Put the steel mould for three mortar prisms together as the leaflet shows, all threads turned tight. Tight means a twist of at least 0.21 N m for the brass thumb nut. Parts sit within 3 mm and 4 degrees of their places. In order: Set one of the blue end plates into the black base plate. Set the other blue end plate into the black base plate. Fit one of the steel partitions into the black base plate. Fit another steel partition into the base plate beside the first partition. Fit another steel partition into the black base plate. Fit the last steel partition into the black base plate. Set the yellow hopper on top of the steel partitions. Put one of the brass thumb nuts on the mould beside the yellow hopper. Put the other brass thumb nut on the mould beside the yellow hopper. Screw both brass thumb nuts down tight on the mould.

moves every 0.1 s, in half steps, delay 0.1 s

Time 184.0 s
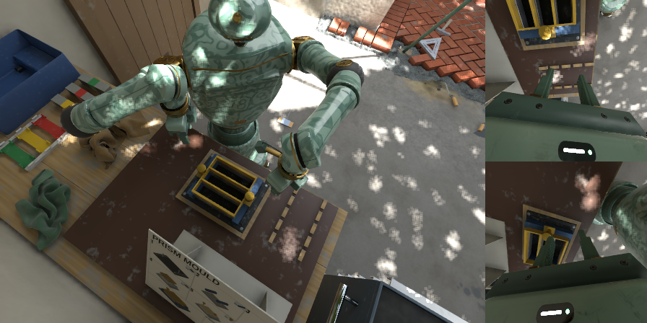C565 R460649344501600499501501600045e395627340 L531648302501600500575500566046e570607361

done
